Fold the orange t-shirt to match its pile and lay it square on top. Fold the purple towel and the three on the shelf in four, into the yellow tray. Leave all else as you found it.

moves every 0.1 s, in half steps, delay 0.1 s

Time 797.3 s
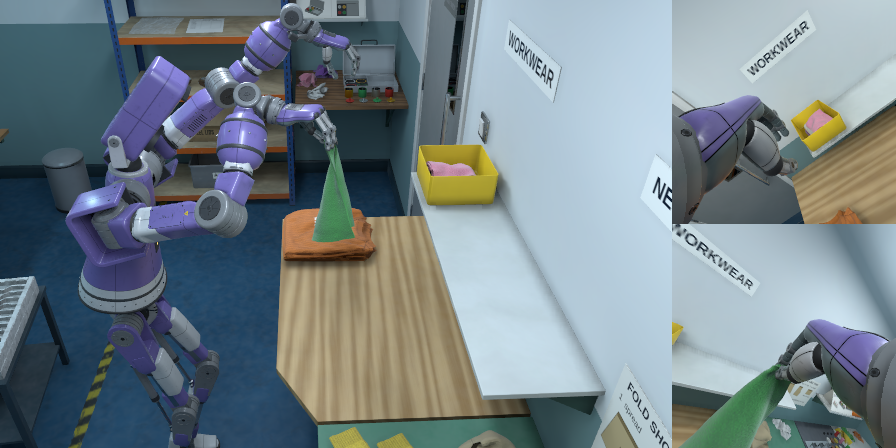C534 R497660579559579484576439478000t515542625i521552626m504549626r487547622e436684534 L507653682528596500404528506039t515481624i521426626m504426626r488425622e418662673

B493513495
B495510497
B496507498
B498504499
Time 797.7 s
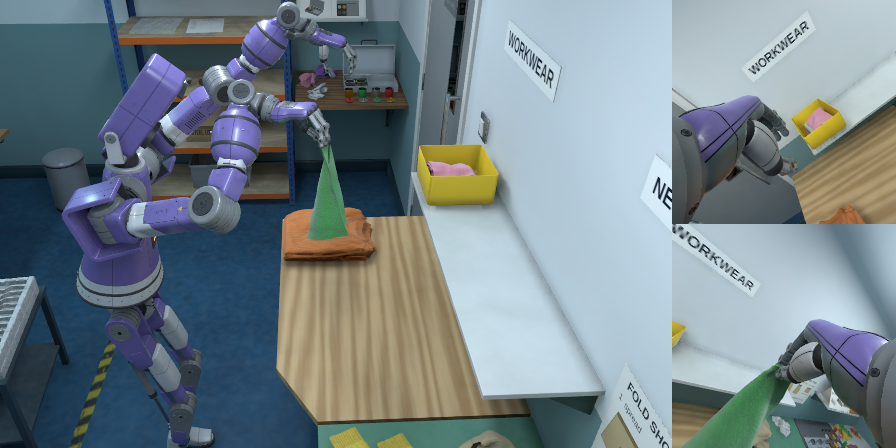C534 R494660581559579483576439477000t515542625i521552626m504549626r487547622e431684539 L505653684528596499404528507039t515481624i521426626m504426626r488425622e415662677

hold
hold
hold
hold
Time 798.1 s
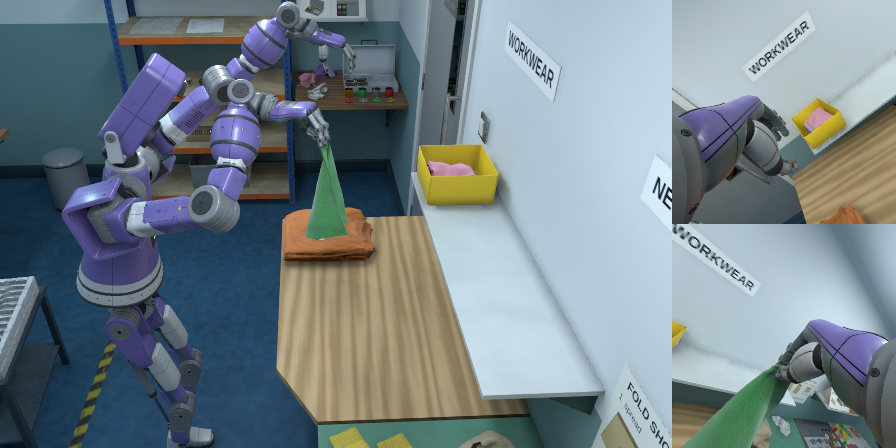C534 R494660582559579483576439477000t515542625i521552626m504549626r487547622e431684539 L505653685528596499404528507039t515481624i521426626m504426626r488425622e415662678

hold
hold
R502502500 L502502500
R508516501500500502500e514522507 L508516499500500502500e516522507
